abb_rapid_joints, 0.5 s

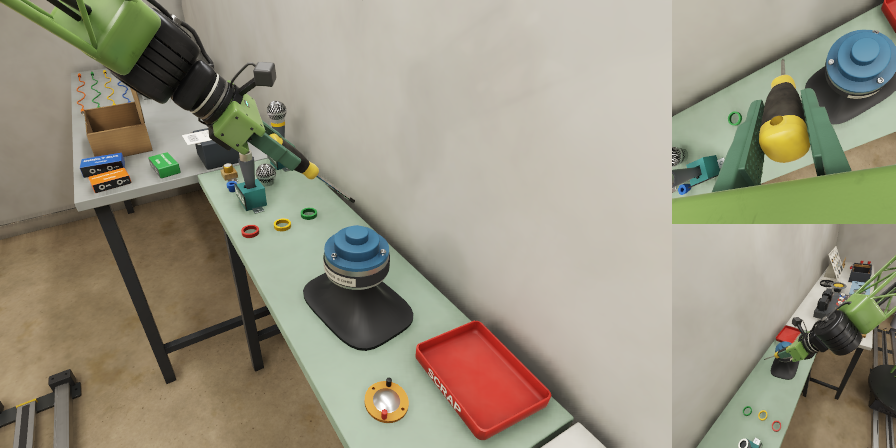R joints -9 40 88 -61 41 -74, 1034 18 239, 49 -50 -72, -77 -63 -8, 32. Torso joints 578. Base. Camera 504 -286 530, 75 33 -57, 39 -92 -2
MoveAbsJ [-9.2,39.8,88.2,-60.8,40.9,-73.8], vmax, fine, tool0;
g_MoveTo 32.1;
Set_torso [578.4];
Set_base [0.0,0.0,0.0];

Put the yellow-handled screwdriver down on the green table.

MoveAbsJ [-13.6,47.3,94.4,-98.9,49.9,-38.9], vmax, fine, tool0;
g_MoveTo 0.0;
Set_base [0.1,0.0,0.0];
